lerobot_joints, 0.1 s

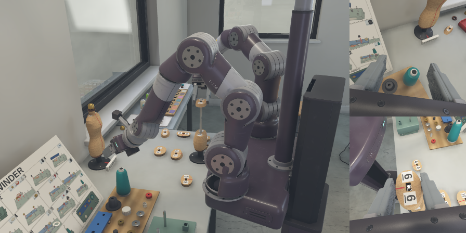R joints 32 -5 55 72 -150 -98 -146, 330 -230 289, -22 73 -65, 96 28 -2, 45. L joints 10 -12 44 120 134 27 23, 461 182 225, 74 -21 -64, -29 -96 -3, 73. Torso joints 697. Base. Camera -178 877 756, 46 -79 -41, -87 -49 -3
{"right_j1.pos": 32.5, "right_j2.pos": -4.5, "right_j3.pos": 55.2, "right_j4.pos": 72.4, "right_j5.pos": -150.1, "right_j6.pos": -97.6, "right_j7.pos": -145.6, "right_grip.pos": 48, "left_j1.pos": 9.6, "left_j2.pos": -11.7, "left_j3.pos": 43.9, "left_j4.pos": 120.1, "left_j5.pos": 134.4, "left_j6.pos": 27.3, "left_j7.pos": 23.2, "left_grip.pos": 78, "t1.pos": 697.5, "forward.pos": 0.0, "left.pos": 0.0, "turn_left.pos": 0.0}

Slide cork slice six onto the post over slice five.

{"right_j1.pos": 32.4, "right_j2.pos": -3.3, "right_j3.pos": 57.0, "right_j4.pos": 72.8, "right_j5.pos": -150.3, "right_j6.pos": -94.4, "right_j7.pos": -147.2, "right_grip.pos": 38, "left_j1.pos": 9.6, "left_j2.pos": -11.7, "left_j3.pos": 43.8, "left_j4.pos": 120.1, "left_j5.pos": 134.3, "left_j6.pos": 27.2, "left_j7.pos": 23.3, "left_grip.pos": 78, "t1.pos": 697.3, "forward.pos": -0.1, "left.pos": 0.1, "turn_left.pos": 0.0}
